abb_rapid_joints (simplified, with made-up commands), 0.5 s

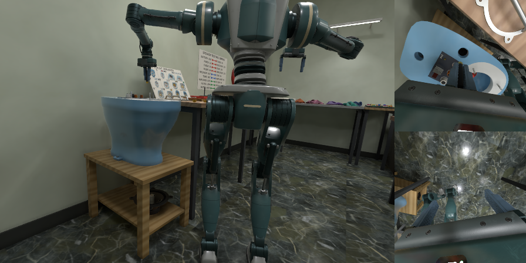R joints 57 66 -39 126 92 -114 55, 347 -298 1023, -1 0 -100, 0 -100 0, 110. L joints 36 97 -47 90 97 -79 -16, 338 586 935, 0 -1 -100, -17 -98 1, 11. Torso joints 393. Base. Camera -937 139 846, 98 8 -18, 9 -99 5
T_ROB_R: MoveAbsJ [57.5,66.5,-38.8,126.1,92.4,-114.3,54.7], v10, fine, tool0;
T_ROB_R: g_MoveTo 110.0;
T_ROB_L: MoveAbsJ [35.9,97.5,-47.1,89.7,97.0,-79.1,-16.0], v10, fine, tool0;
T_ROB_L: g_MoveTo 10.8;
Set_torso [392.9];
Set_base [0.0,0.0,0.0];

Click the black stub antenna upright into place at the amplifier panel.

T_ROB_L: MoveAbsJ [33.1,98.1,-53.5,79.4,101.2,-72.1,-19.7], v150, fine, tool0;
T_ROB_L: g_MoveTo 0.0;
